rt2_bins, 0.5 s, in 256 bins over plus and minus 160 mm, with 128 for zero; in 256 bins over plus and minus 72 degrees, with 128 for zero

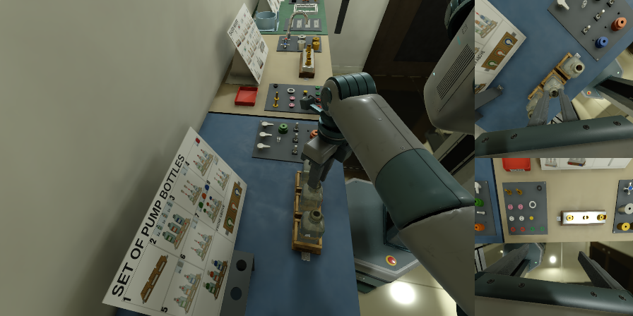R 440 -381 277, 0 0 -100, 0 -100 0, 128. L 398 372 166, 0 0 -100, -49 -87 0, 24. Base. Camera 441 742 662, 28 -58 -77, -93 -36 -7

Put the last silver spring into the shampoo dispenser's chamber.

0 128 128 128 128 128 128 0 155 82 139 128 128 133 207 128 128 128
